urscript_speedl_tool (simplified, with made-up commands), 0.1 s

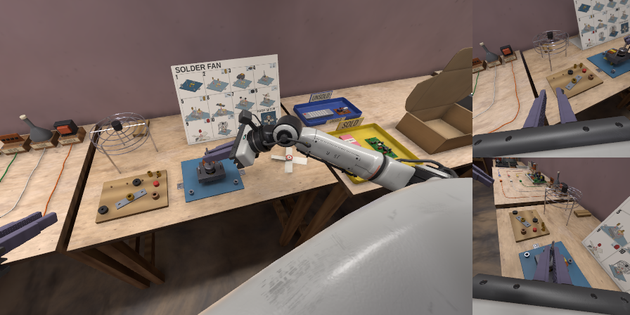R -86 444 405, -80 57 20, 24 0 97, 8. L -439 419 190, 3 57 82, 100 0 -4, 24. Base. Head -30 48. Camera 565, 0 74 67, 100 0 0

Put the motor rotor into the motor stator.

right: speedl(in_tool([-0.038, 0.002, 0.014, 0.00, 0.00, 0.00]), a=5)
right: rq_move(255)
left: speedl(in_tool([0.000, 0.000, 0.000, 0.00, 0.00, 0.00]), a=5)
left: rq_move(207)
set_base([0.000, 0.000, 0.00])
set_head([0.00, 0.00])
